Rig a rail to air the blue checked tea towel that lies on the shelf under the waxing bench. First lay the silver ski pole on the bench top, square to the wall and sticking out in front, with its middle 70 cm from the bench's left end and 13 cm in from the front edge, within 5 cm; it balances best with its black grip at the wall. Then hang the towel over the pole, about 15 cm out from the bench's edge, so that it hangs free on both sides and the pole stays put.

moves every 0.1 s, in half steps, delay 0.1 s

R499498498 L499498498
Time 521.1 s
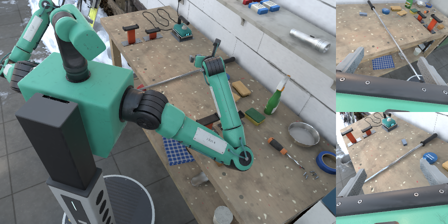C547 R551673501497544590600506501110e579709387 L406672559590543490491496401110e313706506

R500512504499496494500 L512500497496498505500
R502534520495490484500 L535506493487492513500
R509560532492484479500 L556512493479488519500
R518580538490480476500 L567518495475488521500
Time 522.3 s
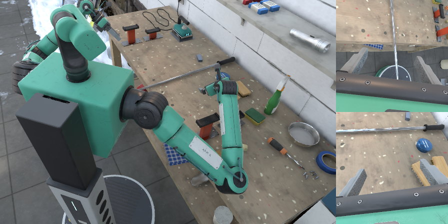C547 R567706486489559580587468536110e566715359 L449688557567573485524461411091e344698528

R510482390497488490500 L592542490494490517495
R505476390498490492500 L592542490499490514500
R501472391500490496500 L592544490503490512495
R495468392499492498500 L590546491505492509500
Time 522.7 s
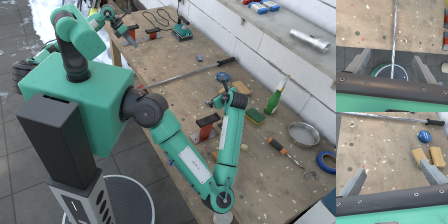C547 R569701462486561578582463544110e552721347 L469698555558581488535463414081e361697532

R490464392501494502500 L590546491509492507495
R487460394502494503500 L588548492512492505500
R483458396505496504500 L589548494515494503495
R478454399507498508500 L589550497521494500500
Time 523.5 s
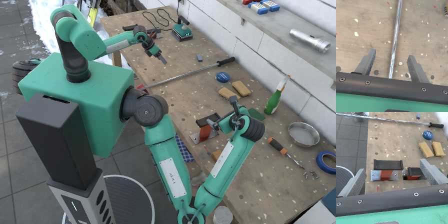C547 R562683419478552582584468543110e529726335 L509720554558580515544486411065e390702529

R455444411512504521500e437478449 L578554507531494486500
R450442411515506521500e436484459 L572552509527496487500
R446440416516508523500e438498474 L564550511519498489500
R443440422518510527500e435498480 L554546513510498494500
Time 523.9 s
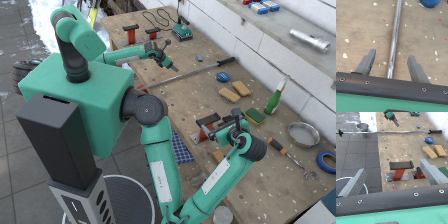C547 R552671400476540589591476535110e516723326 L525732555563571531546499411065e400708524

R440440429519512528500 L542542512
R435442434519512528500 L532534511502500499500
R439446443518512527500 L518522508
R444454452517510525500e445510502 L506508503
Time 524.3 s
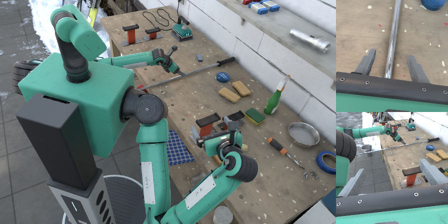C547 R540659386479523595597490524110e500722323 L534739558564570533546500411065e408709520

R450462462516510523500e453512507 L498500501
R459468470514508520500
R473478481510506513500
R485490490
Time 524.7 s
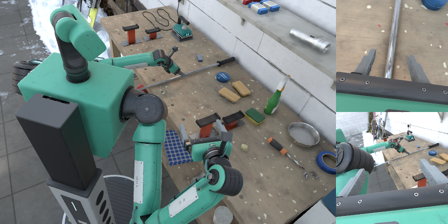C547 R532652380483512598599501517110e492723323 L534740558564570533546500411065e408709520

hold
hold
hold
hold
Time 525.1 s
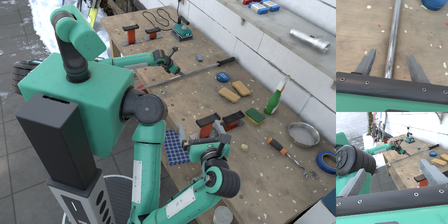C547 R532652379483511598599502517110e490723323 L534740558564570533546500411065e408709520

L495496499
R494498497
L496496498
R496498498
hold
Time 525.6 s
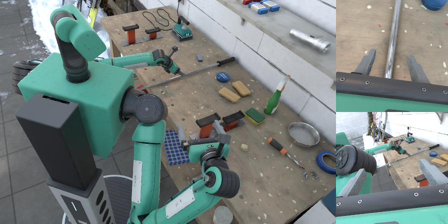C547 R531652379483511598599502517110e490723323 L533739558564570533546500411065e408709520

hold
L497500499500500500491
L497504499
L499508498
L499510498
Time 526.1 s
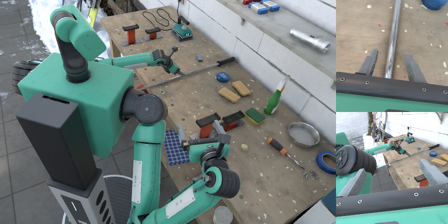C547 R531652379483511598599502517110e490723323 L533740558564570533546500411056e408709520

L499510498
L496508498
L496508498
L497510499502500499500
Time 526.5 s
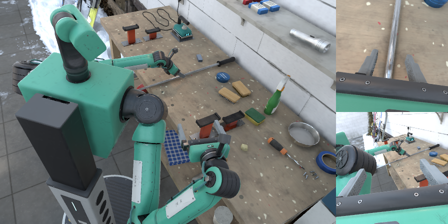C547 R531652379483511598599502517110e490723323 L533743558564570533546500411056e408710519

L499510498
L499508498500500500492
L499508498
L497508499
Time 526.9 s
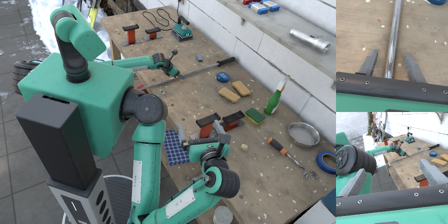C547 R531652379483511598599502517110e490723323 L534745558564570533546500411048e408711518

L497508499
L497510499
L499510498
L499510498
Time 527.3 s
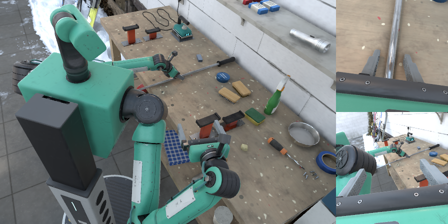C547 R531652379483511598599502517110e490723323 L533748558564570533546500411048e408712518

L499508498
L497498499
hold
hold
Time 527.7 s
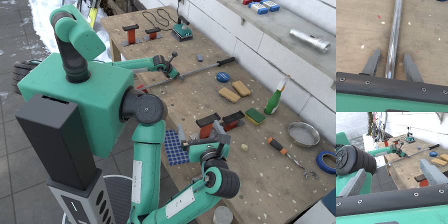C547 R531652379483511598599502517110e490723323 L534748558564569533546500411048e408712518

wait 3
L496496498
L496494498500500500460
L499494498500500500460
L499496498502500499460
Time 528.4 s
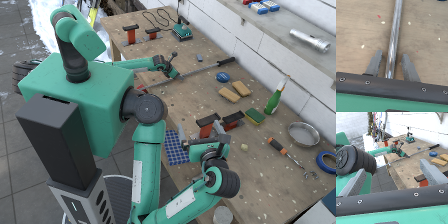C547 R531652379483511598599502517110e490723323 L534748558564570533546500411019e408712518

hold
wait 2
L497494499
L497482499
L497466499
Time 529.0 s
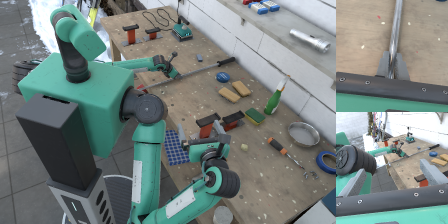C547 R531652379483511598599502517110e490723323 L534747558564570533546501411013e408712518

L497448499
L497440499501500497500
L499456498
L497482499
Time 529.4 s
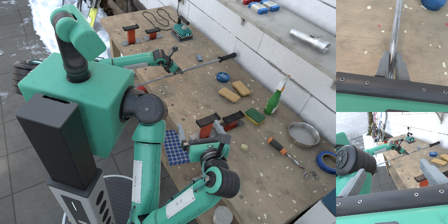C547 R531652379483511598599502517110e490723323 L534737558564569533546500411013e408708520

hold
hold
L482492525
L465486555
L450484580
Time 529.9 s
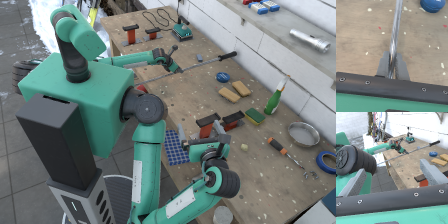C547 R532652379483511598599502517110e490723323 L531737561564569533546500411013e405707522

L446486590
L443488596
L442492594
L442496594
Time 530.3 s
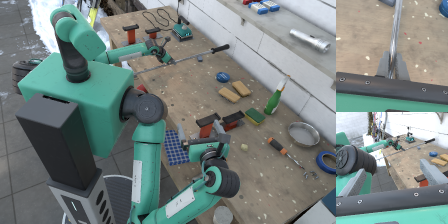C547 R531652379483511598599502517110e490723323 L520735581564569533545500411013e399703526

L442496594503498501500
L444498591
L447502587
L456516575
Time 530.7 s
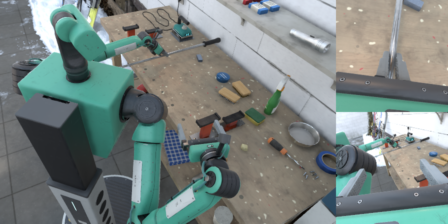C547 R531652379483511598599502517110e490723323 L509735601564569533545501411013e398698529

L463532556
L476542535
L485542518
L494536506
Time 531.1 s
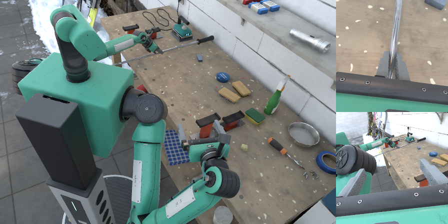C547 R531652379483511598599502517110e490723323 L502743613564569534546501411013e402698527

L496526500
hold
L499500498500500500523
hold
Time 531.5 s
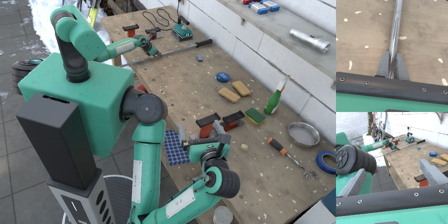C547 R531652379483511598599502517110e490723323 L502748613564569534546501411013e404699527

L498498497
hold
hold
hold
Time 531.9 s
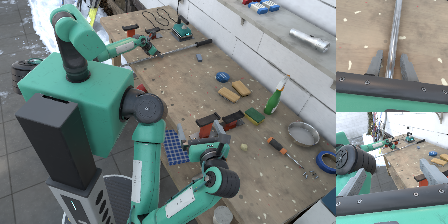C547 R531652379483511598599502517110e490723323 L502748613564569534546501411036e404699527

hold
L482470490
L468444477498500501500
L452430461491496505500
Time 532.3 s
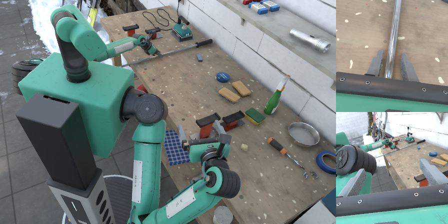C547 R532652379483511598599502517110e490723323 L499742611563570534546501411036e396699529

L448428447484492509504
L450434430480490514500e432488514
L456444417478488513509
L463460406477488511500
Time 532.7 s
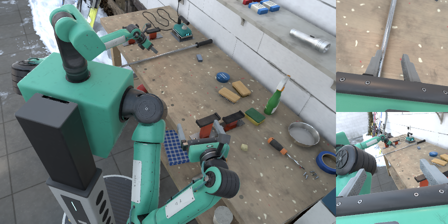C547 R531652379483511598599502517110e490723323 L489729597555579528553494415046e381697532

L470474397478488510505
L476490391481488507500
L482502390483490503506
L486512390486492499500
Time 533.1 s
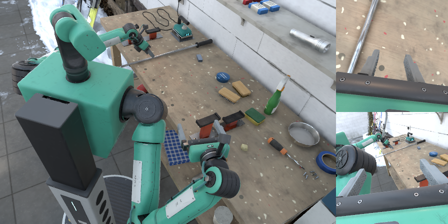C547 R531652379483511598599502517110e490723323 L484726575549585522560485422057e372699532

L492518391487492498505
L495526392490494494500
L497530393490496492506
L498532397493496488500
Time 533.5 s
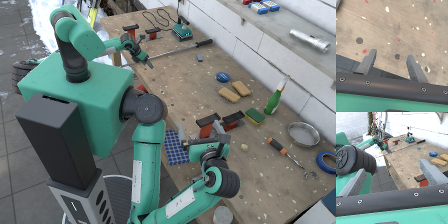C547 R531652379483511598599502517110e490723323 L483731552551584518563477426068e366708528

L499534399495496484500
L498538402498500480500
L497540404498502478500
L495540412498502478500
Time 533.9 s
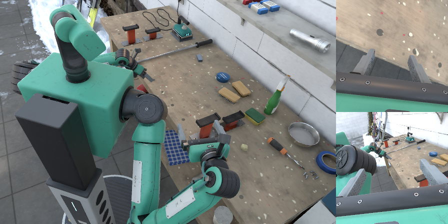C547 R531652379483511598599502517110e490723323 L483740531562577517560467427068e359720519

L493536421501502478503
L493530432502504480500
L495524445502504483500
L496514470501502490500
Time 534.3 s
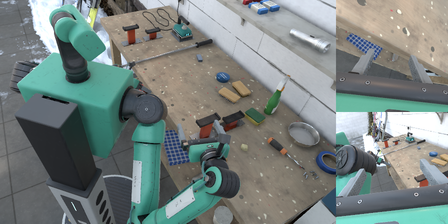C547 R531652379483511598599502517110e490723323 L482746516573567516554459426071e352730508

hold
L497500499501500497500
hold
L499498498500500500500
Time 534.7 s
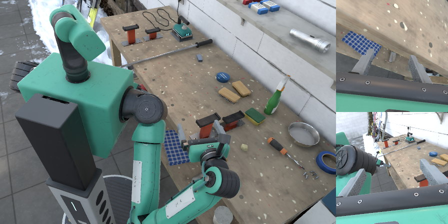C547 R531652379483511598599502517110e490723323 L482747515574565516552458426071e350732507

hold
hold
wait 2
L498500501
hold
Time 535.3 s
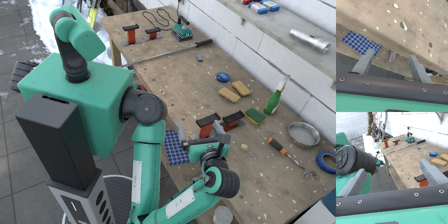C547 R531652379483511598599502517110e490723323 L482747515574565516553459426071e351732507

L500500500
hold
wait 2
R497500499 L497500499
R497504499 L497504499
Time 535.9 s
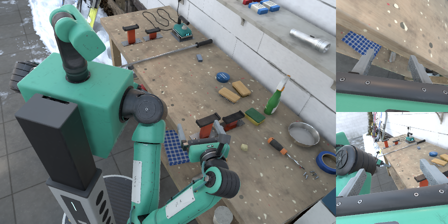C547 R531652379483511598599502517110e490723323 L482747515574565516553459426071e351732507

R499512498e500512500 L499512498e499510503
R499518498e501520497 L499518498e500520504
R497524499e502526496 L499524498e499528503
R497530499e502532499 L497528499e500532500
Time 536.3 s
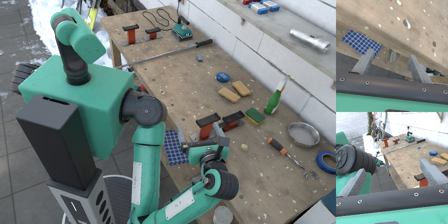C547 R531656379483511598599502517110e490727323 L482752515574565516553459426071e351735507

R496536498e500538500 L497536499e500538500
R498542497e498542501 L499542498e500542500
R499548498e498548504 L499548498e501544497
R499550498e497550506 L499550498e500546496
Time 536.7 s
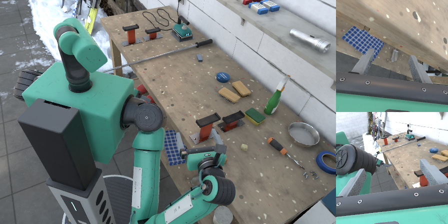C547 R531665379483511598599502517110e490737324 L482761515574565516553459426071e351744507

R497546499e498546504 L499546498e498544497
R497540499e500542500 L499540498e500542500
R497538499e502540499 L497538499e501540502
R499538498e502540499 L497538499e501542502
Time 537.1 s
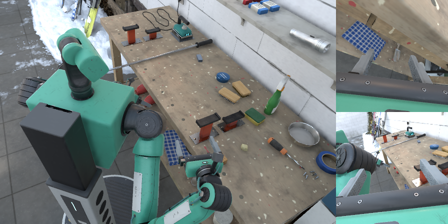C547 R531675379483511598599502517110e490746324 L482771515574565516553459426071e351754507

R499540498e500540500 L500540500e500542500
R497542499e498542501 L500540500e502542499
R497540499e500540500 L499538498e500540500
R497540499e500542500 L499540498e500540500
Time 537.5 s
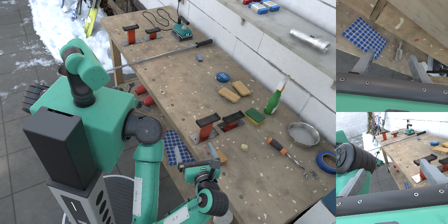C547 R531684379483511598599502517110e489755324 L482780515574565516553459426071e351762507

R499538498e500540500 L497540499e500540500
R499538498e500540500 L497538499e500540500
R498538497e501538497 L499536498e500540500
R496538498e501540497 L499536498e501540502
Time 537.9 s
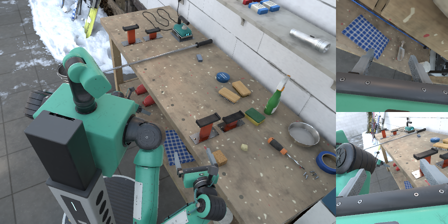C547 R531693379483511598599502517110e489764324 L482788515574565516553459426071e351771507

R497540499e500542500 L499540498e500542500
R498542501e500542500 L498542501e500542500
R499540498e500542500 L500540500e500542500
R499538498e502540499 L499538498e500540500
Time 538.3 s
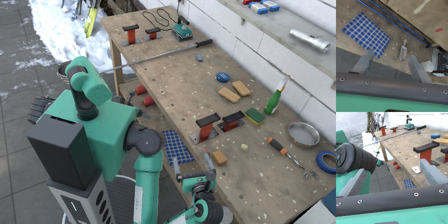C547 R531702379483511598599502517110e489773324 L482797515574565516553459426071e351780507

R499538498e500540500 L499538498e500540500
R497538499e500540500 L497538499e500540500
R497542499e498542501 L498542501e500542500
R497542499e500542500 L499542498e500542500
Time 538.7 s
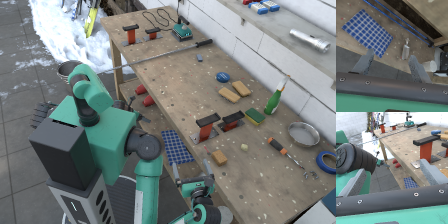C547 R531710379483511598599502517110e489782324 L482806515574565516553459426071e351789507

R499538498e502540499 L499538498e500542500
R499540498e500540500 L499538498e500542500
R499540498e500540500 L500540500e500542500
R497540499e500542500 L500542500e500542500
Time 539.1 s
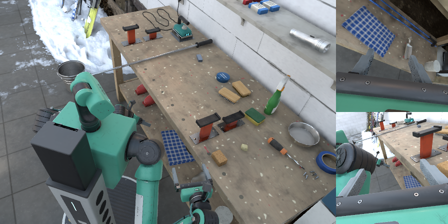C547 R531720379483511598599502517110e489791324 L482815515574565516553459426071e351798506

R497540499e500542500 L499540498e500542500
R497542499e500542500 L499540498e500542500
R499540498e500542500 L497540499e500542500
R499540498e500540500 L498538501e500540500
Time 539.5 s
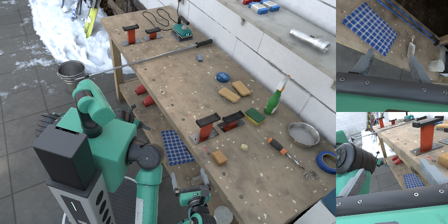C547 R531729379483511598599502517110e489800324 L482824515574565516553459426071e351807506

R499538498e500538500 L500538500e500540500
R497538499e500540500 L500538500e500540500
R497538499e500540500 L499540498e500540500
R499538498e502540499 L499538498e498540501
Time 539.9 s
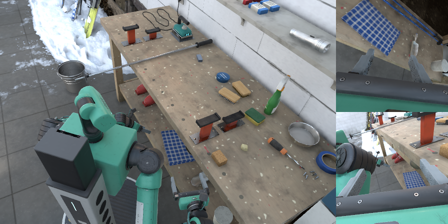C547 R531737379483511598599502517110e489808324 L482833515574565516553459426071e351816506

R499540498e500540500 L499538498e500540500
R499538498e500540500 L497538499e500540500
R497538499e501538497 L498538501e500540500
R497534499e502536496 L500534500e502540503
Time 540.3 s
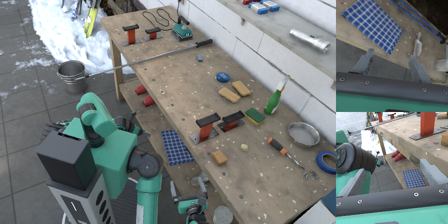C547 R531746379483511598599502517110e490817324 L482842515574565516553459426071e351824507

R499530498e505534493 L500528500e503538505
R500522500e503526494 L499522498e502530503
R500516500e501518497 L499516498e501520502
R497510499e498512501 L500510500e500510500
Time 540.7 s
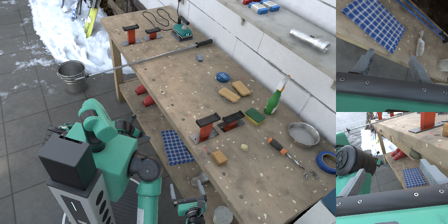C547 R531751379483511598599502517110e490822323 L482847515574565516553459426071e351831507

hold
hold
R499500498
R499504498 L497504499
R499516498e500516500 L497516499e499516498
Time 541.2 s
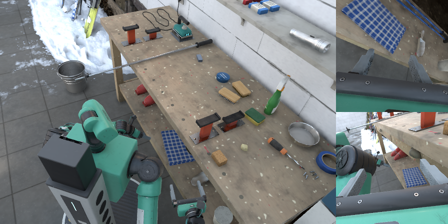C547 R531752379483511598599502517110e490823323 L482848515574565516553459426071e351831507

R499532498e500532500 L499530498e500532500
R500544500e499544503 L500544500e500544500
R498552501e497552506 L500552500e500546496
R497548499e498548504 L499548498e498546497
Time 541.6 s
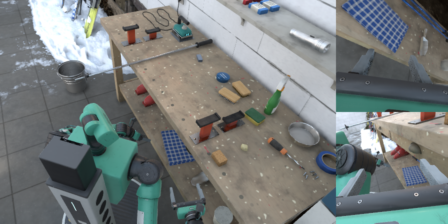C547 R531759379483511598599502517110e490829324 L482855515574565516553459426071e351837507

R499544498e498544501 L499542498e499544498
R499540498e500540500 L500538500e500540500
R497538499e502540499 L500538500e500540500
R497538499e502540499 L499538498e500540500
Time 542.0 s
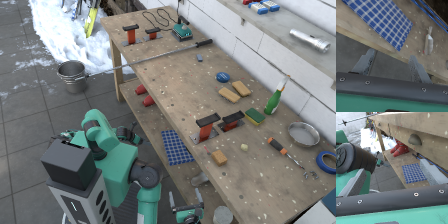C547 R531770379483511598599502517110e489841324 L482866515574565516553459426071e351849507

R499538498e502540499 L499540498e500542500
R499538498e501538497 L500538500e501540502
R499530498e503532494 L500528500e501538506
R500516500e505518493 L500514500e500524504
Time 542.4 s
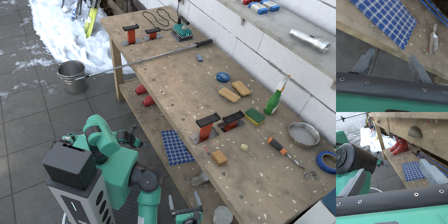C547 R531778379483511598599502517110e490850324 L482874515574565516553459426071e351857507

hold
R497498499
L497500499
hold
